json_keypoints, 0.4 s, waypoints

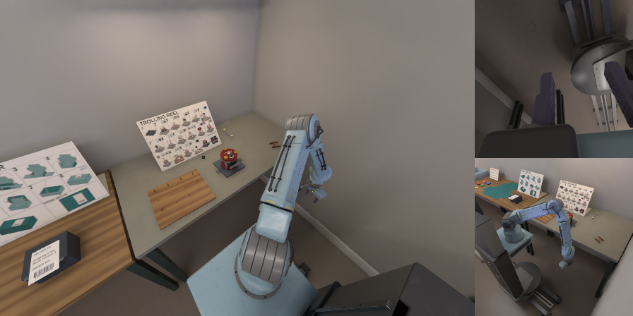R 159 -494 734, 0 0 -100, -99 15 0, 50. Base. Camera 4 134 1513, 57 -44 -70, -61 -79 0
{"arm": {"points": [158.9, -494.3, 853.6, 193.6, -499.2, 733.6, 124.9, -488.5, 733.5]}, "base": [0.0, 0.0, 0.000]}

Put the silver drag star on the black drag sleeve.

{"arm": {"points": [158.9, -495.3, 711.1, 191.1, -507.6, 591.0, 126.2, -482.8, 591.2]}}
